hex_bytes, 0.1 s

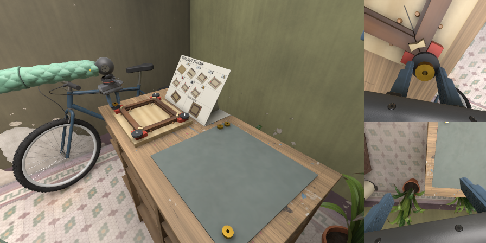R 318 36 248, 0 100 0, -77 0 64, 110. L -396 446 895, 0 100 0, -68 0 -74, 38. Base. Camera 519, -1 54 84, 100 3 0

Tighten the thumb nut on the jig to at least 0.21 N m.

8008008008008008000007FA8018007FF800566A7A800800800
